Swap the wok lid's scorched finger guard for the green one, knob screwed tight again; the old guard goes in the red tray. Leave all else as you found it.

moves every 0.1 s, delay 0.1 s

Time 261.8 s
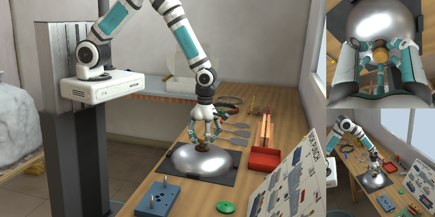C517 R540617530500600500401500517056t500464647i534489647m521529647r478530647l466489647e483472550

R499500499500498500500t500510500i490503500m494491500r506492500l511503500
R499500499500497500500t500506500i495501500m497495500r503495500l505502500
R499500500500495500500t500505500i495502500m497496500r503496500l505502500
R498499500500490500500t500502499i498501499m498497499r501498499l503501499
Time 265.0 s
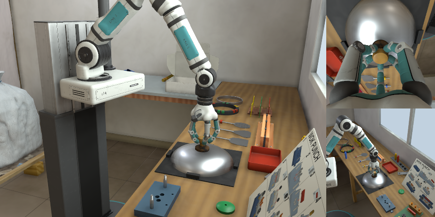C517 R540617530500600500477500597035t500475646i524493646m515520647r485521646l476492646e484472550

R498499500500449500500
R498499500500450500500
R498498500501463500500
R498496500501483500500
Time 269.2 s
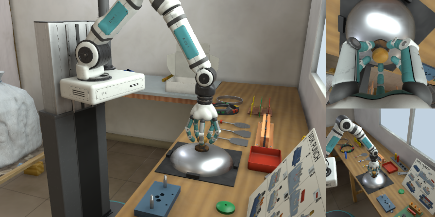C517 R540616530500600500418500443057t500464647i535489647m522529646r478530647l466489647e483471550

R499499500500549500500
R499499500500530500500
R498499500500510500500
hold
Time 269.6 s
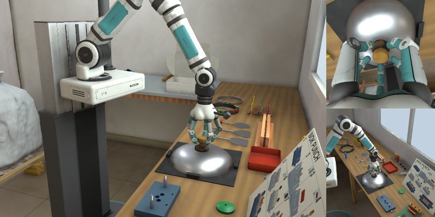C517 R540616530500600500400500505057t500464647i535489647m522529646r478530647l466489647e483471550

hold
R499499499500499500500t500502500i498501500m499500501r501498500l501500500
R499500499t500505500i495502500m497497501r503496500l505502500
R499501500500499500500t500509500i492503500m495494500r505493500l508503500
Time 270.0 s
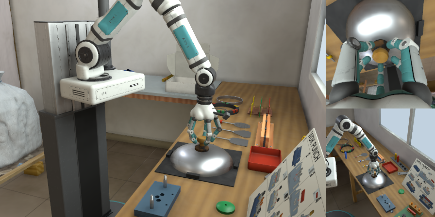C517 R540616530500600500400500506057t500464647i534489647m522529646r478529647l466489647e483471550

R499500500500498500500t500511500i490503500m494491500r507491500l510503500
R499499500500497500500t500505500i495501500m497495500r503496500l505501500
R499499500500495500500t500505500i495502500m497496500r503495500l505502500
R499499500500490500500t500506498i493502497m496494497r505493497l508503497
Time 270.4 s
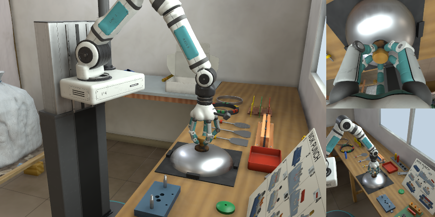C517 R540617530500600500400500503039t500473647i526492647m517523647r483523647l473491647e483472550

R499499500500482500500t500516492i480506489m488483489r514482488l521507489
R499499499500467499500t500518491i477507487m486480487r516479486l524508487
R499499499500454499500t500515493i481506490m488484490r513482489l520507489
R498498499500449500500t500514493r513482489
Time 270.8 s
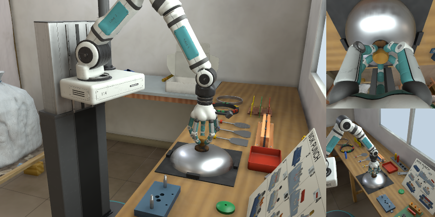C517 R540617530500600500404500473036t500475646i524493646m515521646r484522647l475492647e483472550

R498498500500448500500t500516492i480506489m488483489r514481488l522507488
R499499500500448500500t500517491i478506488m487481488r515479486l523507487
R499498500500447500500i477507487m486481487l524508486
R499498499500447500500
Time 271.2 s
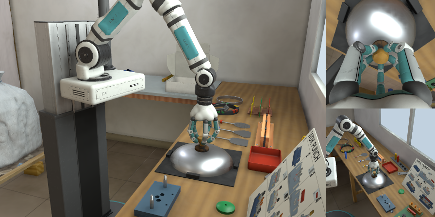C517 R540617530500600500451500413036t500475646i524493646m515521646r485522647l475492646e483472550

R499499499500448500500m486481488
R499499500500448500500
R499499500500447500500
R499499499500447500500
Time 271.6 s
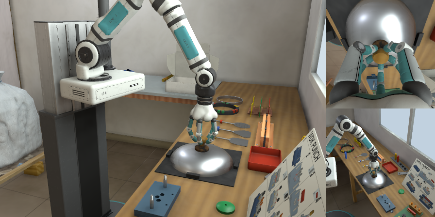C517 R540617530500600500530500404035t500475646i524492646m515521646r485522647l475492646e483472550

R499499499500448500500
R499499500501448500500
R499499500501448500500
R499499500500448499500
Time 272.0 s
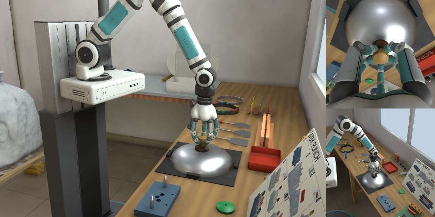C517 R540617530500600500589500455035t500475646i524492646m515521646r485522647l475492646e483472550

R500499500500447499500
R500499500500447500500t500518490r514478485l524507486
R499499500500448500500
R499499500500448500500
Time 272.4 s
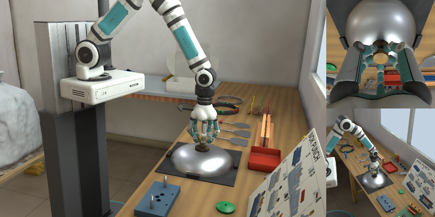C517 R540617530500600500594500534035t500475646i524492646m515521646r485522646l475492646e483472550

R499499500500448500500m485481487r515477485l525507485
R499499500500448500500t500519490i476508486l526507485
R499499500500448500500t500520489m484480486r515476484l526508484
R498499500500447500500i475508485
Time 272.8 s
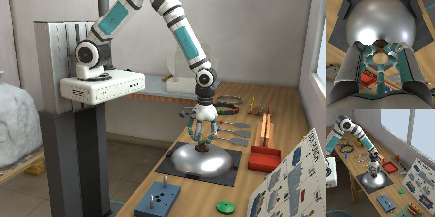C517 R540617530500600500541500591035t500475646i524492646m515521646r485521646l475492646e483472550

R498499500500447500500
R499499500501448500500
R499499500501448500500
R498499500500448499500
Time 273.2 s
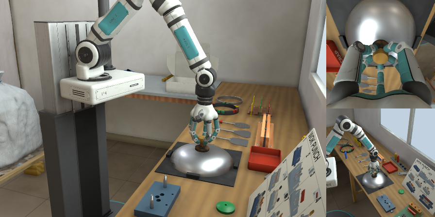C517 R540617530499600500463500593035t500475646i524492646m515521646r484521646l475492646e483472550

R498498500500451499500
R498497500500470500500
R498496500500490500500
Rt500517491i479506489m487483489r514479487l524507487
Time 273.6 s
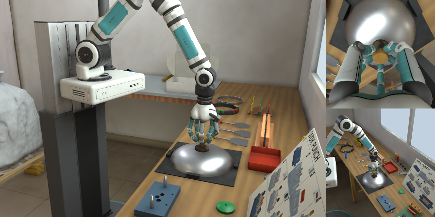C517 R540616530500600500414500551035t500475646i524492646m515521646r484521646l475492646e483472550

Rt500514493i483505492m490486492r511482490l519505490
hold
Ri483505491
R499498500
R499492500500501500500
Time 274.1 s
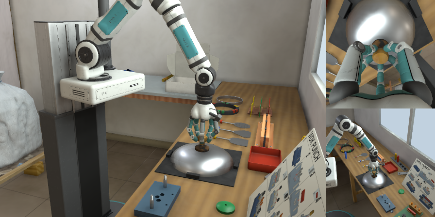C517 R540616530500600500413500550036t500475646i524492646m515521646r484521646l475492646e483471550

R499485499500502500500
R501479494500504500500
R505478487500507500500
R511488474500511500500
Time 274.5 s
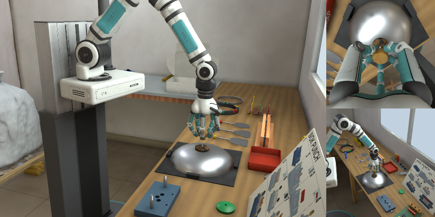C517 R541609528500600500416500554035t500475646i524492646m515521646r484521647l475491646e480469550

R517500462500513500500
R519507456500514500500i482505491r511482489l519507489
R520508455500514500500
R520509455500514500500t500516492i481505490m489485491r512481488l520508489
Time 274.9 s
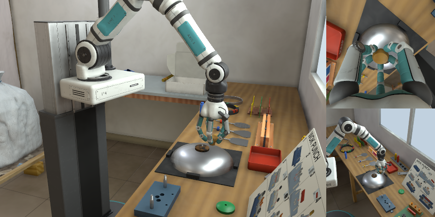C517 R549610511500600500428500570035t500475646i524492646m515521646r484521646l476491646e483473543

R519512457500513499500t500515493i482505491m490486492r511482489l519507490
R515520464499512499500r511481489
R511528472499511500500t500517491i479506489m488484490r512479487l522508488
R506532484499508500500t500519490i477507487m486482488r514477485l524509486
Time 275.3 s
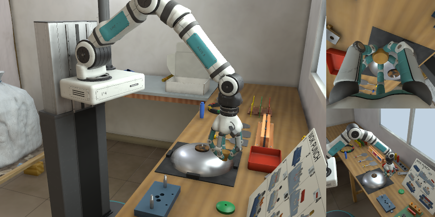C517 R557617494499600501443499582035t500475646i524492646m515521646r485521646l475492646e489486533

R502532493499506499500t500520489i475507485m485480486r515475483l527509484
R500527499500504499500
R499521500500503499500t500515493i482505491m490486492r511481489l520507490
R498515500
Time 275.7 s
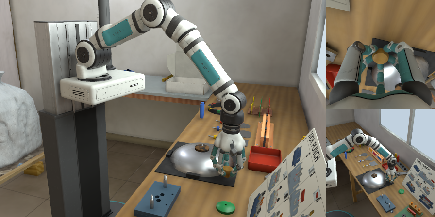C517 R558631491500600501451499587035t500475646i524492646m515521646r485521646l476492646e495497529

R499509500500501500500t500515492l520508489
R499503500
hold
hold
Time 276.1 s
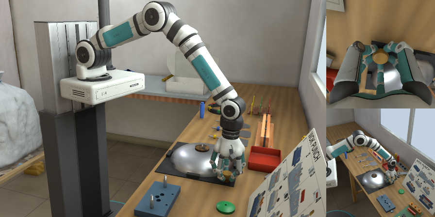C517 R558634491500600500452499588035t500475646i524492646m515521646r484521646l475492646e496500528

R499500500
Rt500512494i486504493m492489494r508485492l516506492
R499499500t500504498i495501498m497496498r503495498l505502498
Rt500499500i501500500m500501500r500500501l499500500
Rr500501500
R499500500t500499500m500501500
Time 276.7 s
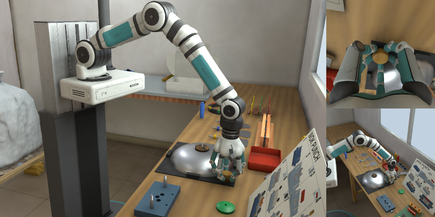C517 R558634491500600500452499588038t500474646i525492646m516522646r484523647l474491647e496500528

Rt500499500i501500500r499500499l499500500
R499497500500501500500t500497500i502499500m502502500r498502500l497499500
R499489500500502499500t500493500i507497500m504505500r495505500l493498500
R499480500500504499500t500490500i510496500m506508500r494508500l490497500
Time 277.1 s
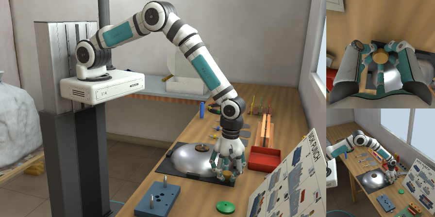C517 R558634491500600501453499588042t500471646i527491646m517524646r483524647l472491647e496500528

R498470501499506500500t500489500i512496500m507510500r493509500l489497500
R496465505500507500500t500490500i510497500m506509500r494508500l490497500
R491466516500508500500
R485471528500508500500m502503500
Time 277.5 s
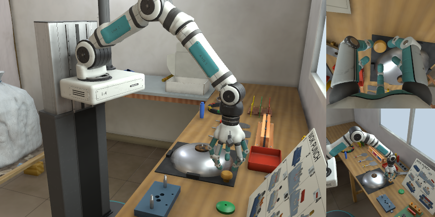C517 R557621493500600500462500592067t500459646i539487646m524534646r475533647l461487647e492491530

R481479537500506500500
R479488542500504501500
R479492543501503501500
R479493543501503500500
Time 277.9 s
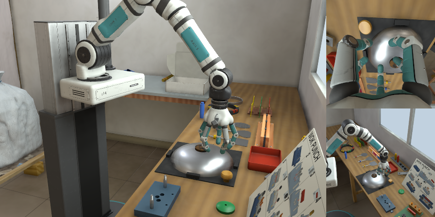C517 R549613510500600499469501595071t500457646i541487646m525535646r474535647l458487647e486478540

R479496541500503500500
R481500537500502500500
R486511527501501500500
R491522516
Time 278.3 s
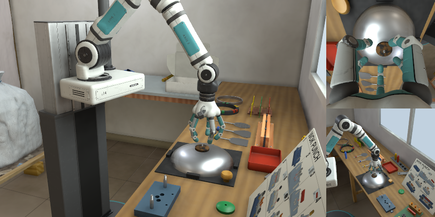C517 R541613527500600499473501596071t500457646i541487646m525535646r474535647l458487647e481470549

R495524507
R498521502
R499515500
R498510499
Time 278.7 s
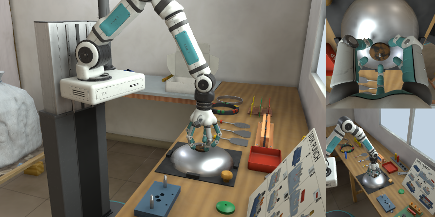C517 R540623530500600500473500596071t500457646i541487646m525535646r474535647l458487647e486475549

R499504499
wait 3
Rt500503500i497501500m498497500r502497500l503501500
Rt500507500i494502500m496494500r504494500l506502500
Rt500510500i491503500m495492500r506491500l509503500
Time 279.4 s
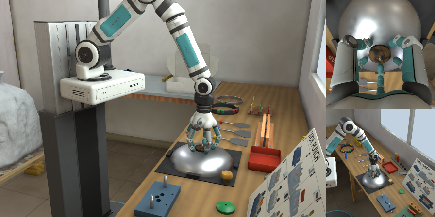C517 R540625530500600500473500596070t500457646i541487646m525535646r474535647l459487646e488476548

Rt500505500i496501500m497496500r503495500l504501500
Rt500504500i496501500m497496500r504495500l504501500
Rt500503499i497501499m498497499r503496498l504501498
Rt500511496i486505495m491488495r510487494l516505495
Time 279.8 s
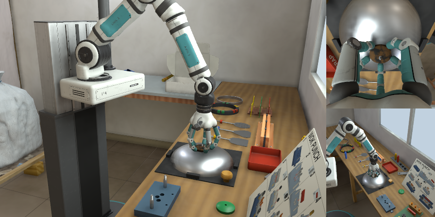C517 R540625530500600500473500596056t500465647i534489646m520528647r478530647l464488647e488476548

Rt500519492i476508489m486480489r516478488l526508488
Rt500520491i475508487m484478487r517475486l528509486
Ri476507488m485479488r514479488l528508487
R498499500t500518492i478507489m486481488r513480489l527508487
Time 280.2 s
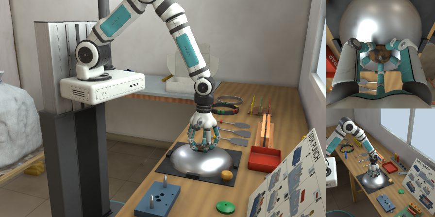C517 R540625530500600500473500596050t500466646i531490645m519526646r481527646l465489646e488476548

R498497500t500517493i479507490m487482489l526507488
R499494500r512481490
R499490500m487482490
R499487500t500516493m488482490l522506490
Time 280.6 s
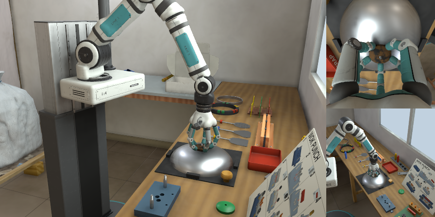C517 R540623530500600500473500596050t500466646i531490645m519526645r480527646l467490646e487476548

R499486500
R499486500i480506491m488483491r512482491l522505491
R499487500
R499490500
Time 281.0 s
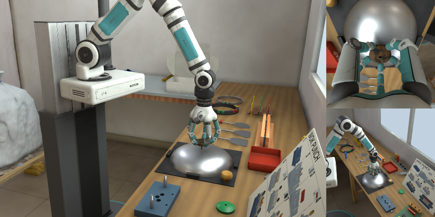C517 R540618530500600500473500596051t500466646i531490645m519526645r480527646l467490646e484472549

hold
hold
hold
R503491499500502500500
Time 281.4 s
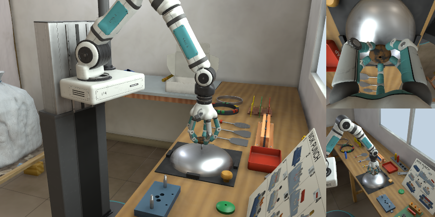C517 R540616530500600500473500596051t500466646i531490645m519526645r480527646l467489646e483471550

R510484498499504499500
R522482498499504497500m489482491l522505490
R533484497499505496500
R542487496499506495500
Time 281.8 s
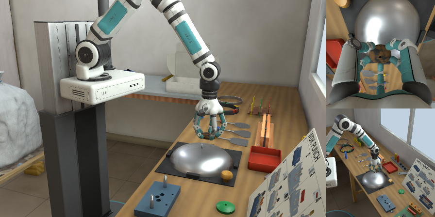C517 R548610529503600499479502598051t500466646i531490645m519526645r480527646l467489646e482470551

R547490496499507494500
R550495496499507494500
R550500496499507494500
R550504496500507493500
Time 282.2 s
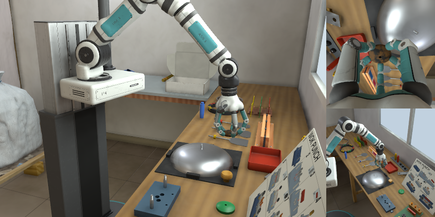C517 R569607527510599497489504599051t500466646i531490645m519526645r480527646l467489646e488476551

R549505496500507493500
R545505495500507493500
R541505496500507493500t500517492i479505490r513483490l523504490
R535504497500506494500
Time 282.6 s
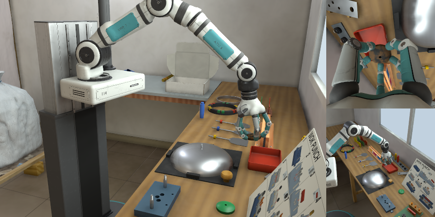C517 R591610525519598495501505600050t500466646i531490645m519526645r480527646l467489646e498488550

R529503498500504496500
R522502498500503496500t500518492i478506489m488481489r513482490l524504489
R516501498500503497500t500519491i477507488m487480488r514480489l525505488
R508499499
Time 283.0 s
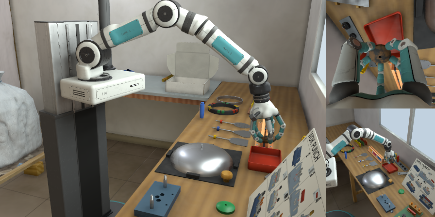C517 R604612524524597494507505600050t500466646i531489645m519526645r481527646l467489646e504497549

Rt500520491i476507488l526505488
R498498500500500499500m487479488
Ri475507487r515479488l527505487
hold
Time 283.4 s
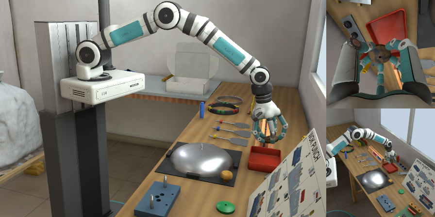C517 R605612524525597493508505600050t500466646i531489645m519526645r481527646l467489646e505499549

R499500499
R499505500500498500500
R499510502499497500500
R499515503499496500500
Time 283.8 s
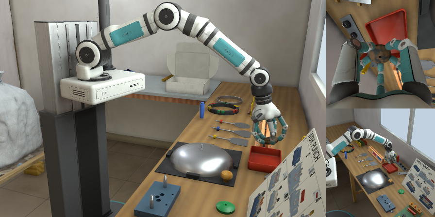C517 R605614524525597494507505600050t500466646i531489645m519526645r481527646l467489646e505500549

R499519504499495500500
R498522503499495500500
R498523502499495500500
R499521501
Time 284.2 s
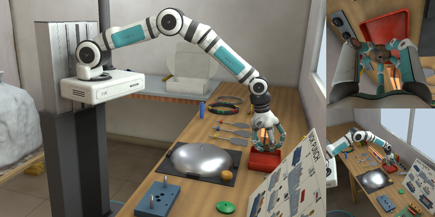C517 R606623525525597494499507600050t500466646i531489645m519526645r481527646l467489646e507505549

R499519501r514480489l527504488
R499515500
R498511500
R498508500
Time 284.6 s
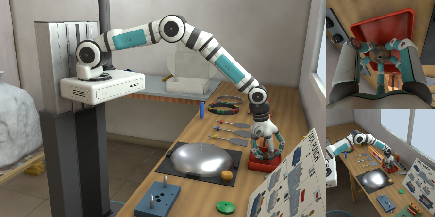C517 R606632526525597494498507600050t500466646i531489645m519526645r481527646l467489646e509511549

R499505500
R499502500
hold
hold
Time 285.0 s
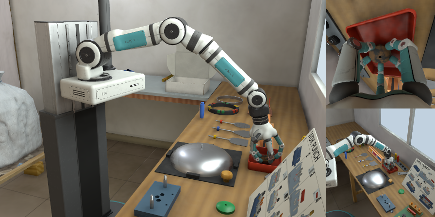C517 R606634526525597494498507600050t500466646i531489645m519526645r481527646l467489646e510513549

R498499499t500516493i481506491m490484492r511485492l521503491
R499500499t500505498i493502498m496494498r504495498l507501498
R499500500t500499500i500500501m501500500r500500501l500500501
R499499500500499500500i501500500r500501500l499500500
Rm500501500r500501500
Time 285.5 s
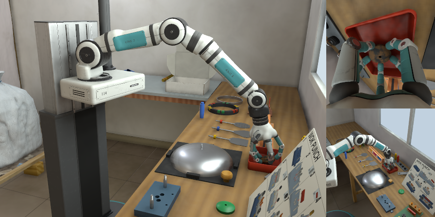C517 R606635526525597494498507600053t500464646i532489646m520527646r480528646l466489647e510513549

R498496500t500500499i500500499m500500499r500500499l500500499
R498488500t500497499i502499499m501502499r498502499l498499499
R499478500t500496500i503499500m502503500r497503500l497498500
R497468499500501499500i503499500m502503500r498502500l497498500
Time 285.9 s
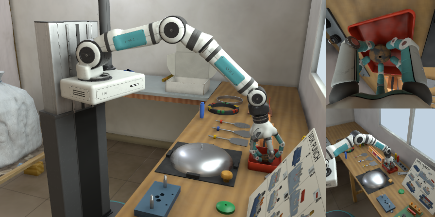C517 R606631526525597494497507600057t500462645i534488645m521528645r479529646l464489646e509511549

R494461497i503499501m502503501r498502501
R488457490499502497500i503499501m502503501r499502501
R480458484499504494500l499500501
R473462480499506492500i502500500r499501500
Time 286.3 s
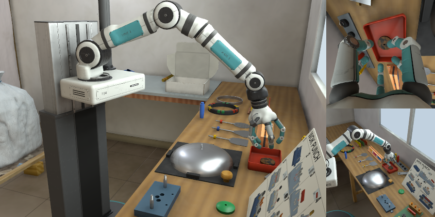C517 R602615523529595492500508600063t500460646i537487646m523532646r477532647l462487646e504498549

R468466476499508491500t500499501r499501500
R466470473498509491500i501500500
R465474470498509492500
R465480468499509494500
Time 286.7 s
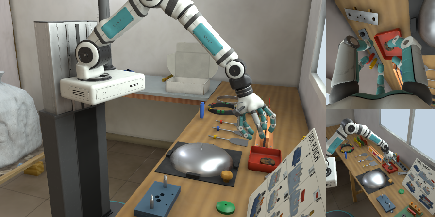C517 R588600512540590486513510599065t500459647i539487646m524532646r476533647l461487647e491480547

R466485465499510495500
R466491462500511497500
R467495461501511499500
R467498460501511499500
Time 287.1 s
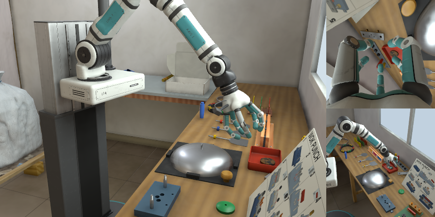C517 R574595496543588479530509595065t500459647i539487646m524532646r476533647l461487647e480471544

R467500459501511500500
R469503459502511502500
R472507458504512505500
R477514458507512509500
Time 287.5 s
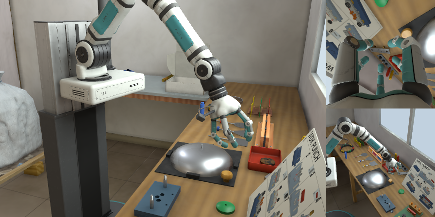C517 R560596478538589474545506589065t500459647i539487646m524532646r476533647l461487647e475470537

R482520458510510512500
R488524462512508514500
R492525468512507514500
R495522474510506513500
